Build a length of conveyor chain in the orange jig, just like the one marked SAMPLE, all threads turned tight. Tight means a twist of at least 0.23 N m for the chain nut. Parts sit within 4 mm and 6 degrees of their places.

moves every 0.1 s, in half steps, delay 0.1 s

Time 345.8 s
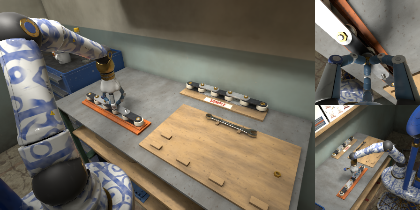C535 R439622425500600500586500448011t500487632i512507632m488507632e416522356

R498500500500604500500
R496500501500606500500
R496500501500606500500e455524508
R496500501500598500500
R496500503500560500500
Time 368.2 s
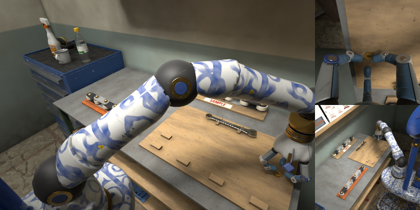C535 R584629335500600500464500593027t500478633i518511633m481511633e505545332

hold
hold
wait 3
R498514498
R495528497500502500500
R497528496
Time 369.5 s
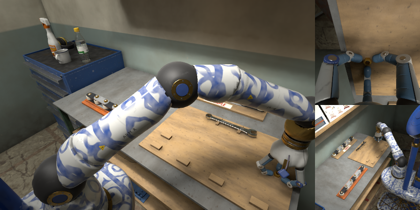C535 R583635335500600500465500594027t500478633i518511633m481511633e506546332

Rt500503500i497498500m502499500
Rt500505500i495497500m504498500
Rt500505500m504498500
Rt500504500i495497500m504497500
Rt500504500i495497500m504497500
Rt500504500i495497500m504497500
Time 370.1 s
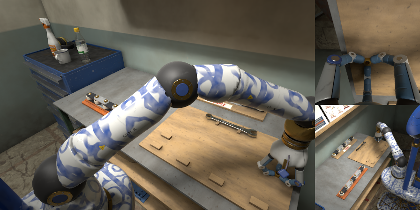C535 R583635335500600500465500594015t500484633i513507633m486508633e506546332

Rt500500499i498499498m502499499
Rt500502497i495497495m505498496
Rt500505495i492495492m508496493
Rt500506496i491495493m509495493
Ri492496495m508496495
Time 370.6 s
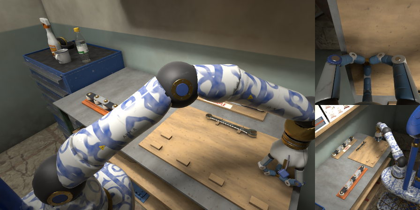C535 R583635335500600500465500594012t500485631i511506632m487507632e506546332

hold
hold
R500486500
R498470500
R491448506500498500500
R482434511502492500500e473466507
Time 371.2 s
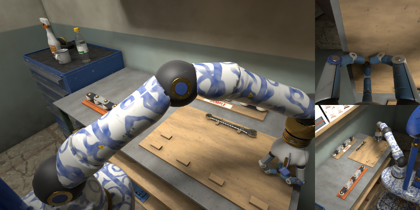C535 R583631335500600500464500593012t500485631i511506632m487507632e504543332

R461434523500476500500e459450509
R443442534500460500500e446440507
R428458543500454502500
R419476551498454502500
R417490551498454502500
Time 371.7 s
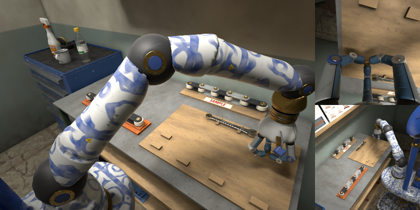C535 R569616343501600500438500578012t500485631i511506632m487507632e489528334

R417498551500454502500
R417500551500454502500
R416500551498454502500
R416500551498454502500
R417500551500454500500
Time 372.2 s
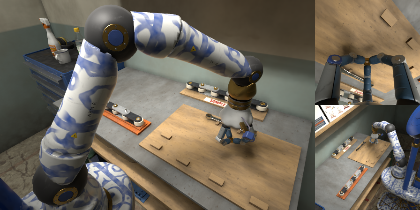C535 R545615357501600500410501544012t500485631i511506632m487507632e473517333

R417500551500454500500
R417500551500454502500
R419500551500454502500
R417500551500456502500
R418500553500456502500
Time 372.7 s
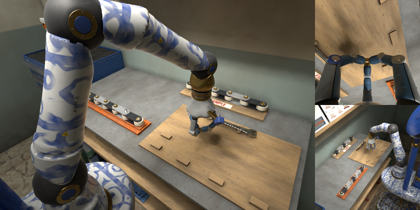C535 R522615371501600500400501501012t500485631i511506632m487507632e461512331

R418500553500454502500
R417500551498454502500
R417498551500454502500
R417500551500454502500
R417500551500454500500
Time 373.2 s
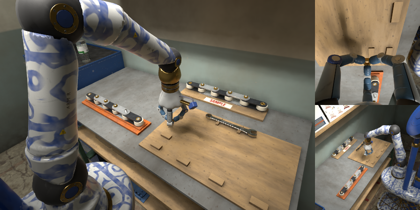C535 R499615385500600500409500458012t500485631i511506632m487507632e454510330

R417500551500454500500
R417500551500456502500
R419500551500456502500
R419500551500454502500
R417500551500454502500
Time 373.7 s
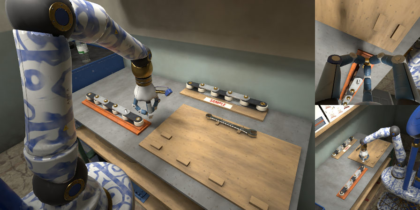C535 R476615398501600500436500423012t500485631i511506632m487507632e450510334

R417500551500454500500e484504525
R425502548500458500500
R436504540500464502500
R456508528502476502500
R472510517502486502500
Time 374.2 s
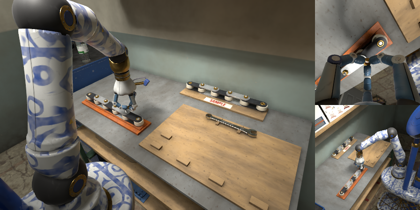C535 R456616410500600499470499405012t500485631i511506632m487507632e447512341

R487506508500492500500
hold
hold
R500500498502500502500
R500500500
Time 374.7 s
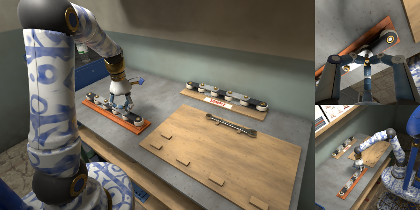C535 R453617412500600500474500403012t500485631i511506632m487507632e447512342

hold
Ri492495495m508495495
hold
hold
R500506502
R501514504
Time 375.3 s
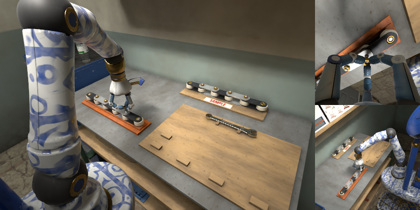C535 R453618412500600500474500403012t500485632i511506632m487507632e448513342

R500514502498500498500
R500510500
R500506500500500500500
R502504500
hold
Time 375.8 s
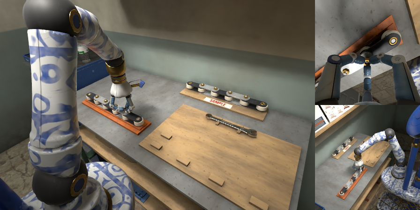C535 R453620413500600500474500403012t500485632i511506632m487507632e448513344

R500500500t500504498i494496495m506496495
Rt500503499i495497497m505497497
hold
R500500500
R500504500
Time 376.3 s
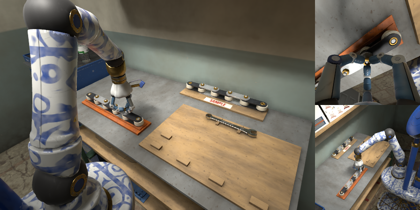C535 R453621413500600500474500403012t500485632i511506632m487507632e448513344

R500506500
R500504500500502500500
R502502500500506500500
R502502500500518500500
R500500500500536500500
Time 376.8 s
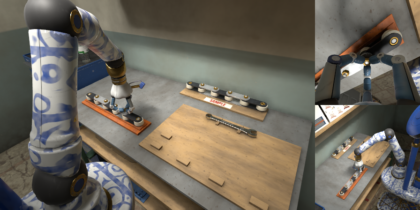C535 R453622413500600500468500405012t500485632i511506632m487507632e448514345

R500500500500566500500t500504497i494496495m507496495
R502500500500594500500t500505497i493495495m507495495
R502500500502604500500i492495494m508495494
R502500500502606500500
R502500500500606502500
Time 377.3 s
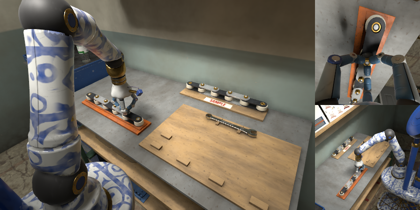C535 R453622413501600500408501461012t500485632i511506632m487507632e445513345

R502500500500608502500
R502500500500608500500
R502500500500606500500e481500505
R502500500500606500500
R502500500500606500500
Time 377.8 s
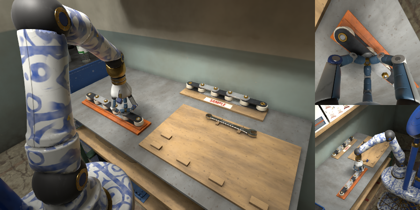C535 R453622413501600500419501558012t500486632i512506632m487507632e441513346

R504500499500606502500
R504500499500606502500
R504500499500606500500
R502500498500608500500
R502500498502608500500
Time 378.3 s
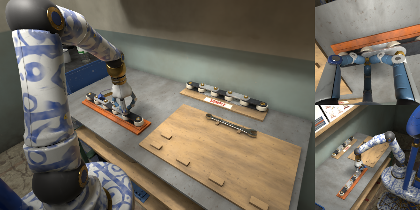C535 R453622413500600499507501600012t500486632i512506632m488507631e437514347

R502500498500606500500e480502503
R502500498500606502500
R502500498500606502500m506494495
R502500498500606500500
R502500498500606500500
